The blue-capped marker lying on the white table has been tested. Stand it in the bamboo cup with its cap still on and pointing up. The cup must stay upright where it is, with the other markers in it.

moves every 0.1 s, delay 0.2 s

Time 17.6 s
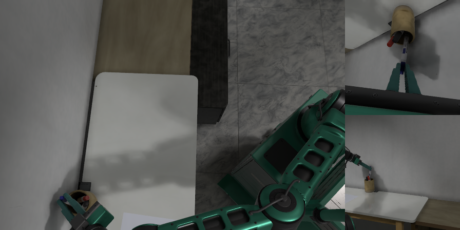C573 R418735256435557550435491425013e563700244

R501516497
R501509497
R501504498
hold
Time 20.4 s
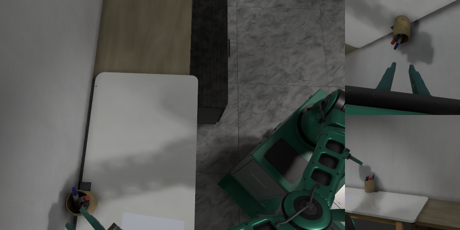C573 R432718244435557550435491425039e574689241

R500500499
hold
hold
hold
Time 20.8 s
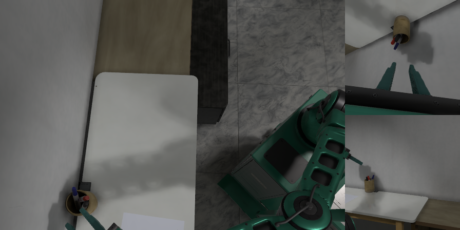C573 R432718244435557550435491425039e573689241

hold
hold
hold
hold
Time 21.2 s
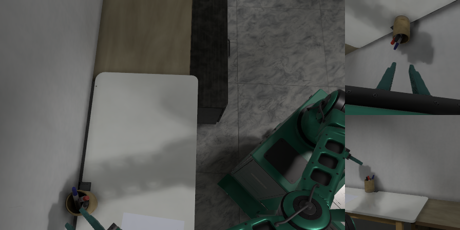C573 R432718244435557550435491425039e573689241

hold
hold
hold
hold
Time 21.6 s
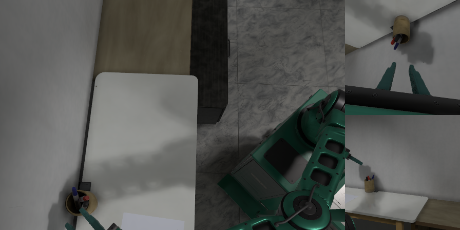C573 R432718244435557550435491425039e573689241

hold
hold
hold
hold
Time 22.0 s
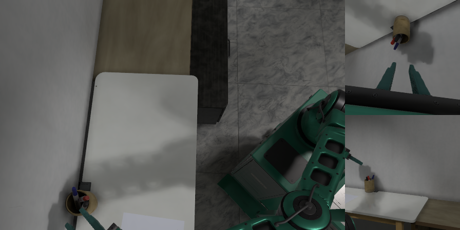C573 R432718244435557550435491425039e573689241

hold
hold
hold
hold
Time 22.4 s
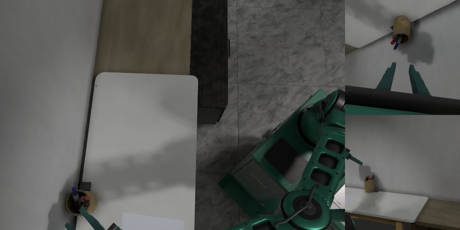C573 R432718244435557550435491425039e573689241

done
